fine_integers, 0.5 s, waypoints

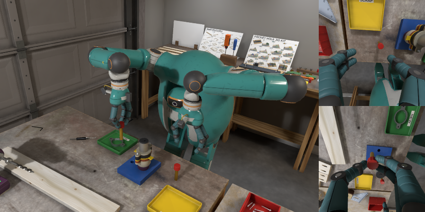R 493 -53 225, 1 0 -100, -99 -13 -1, 15, tips 0 -17 145, 12 16 146, -12 15 146. L 423 199 200, 0 0 -100, -1 -100 0, 68, tips 0 44 145, 12 -42 146, -12 -42 146. Base. Camera 1100 511 721, -75 -48 -45, -56 83 4
49340,-5306,22452,-23555,20646,-74,1486,0,-1656,14465,1152,1555,14636,-1151,1524,14589,42343,19860,20044,-31415,122,10,6849,0,4353,14530,1152,-4182,14618,-1151,-4231,14641,0,0,0

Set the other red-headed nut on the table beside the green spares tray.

49112,-14076,22268,-12056,28963,-16,3,0,14,13666,1152,146,14027,-1151,223,14091,44496,8203,19518,-31432,122,-6,6879,0,4316,14516,1152,-4218,14619,-1151,-4207,14618,-9,-8,0
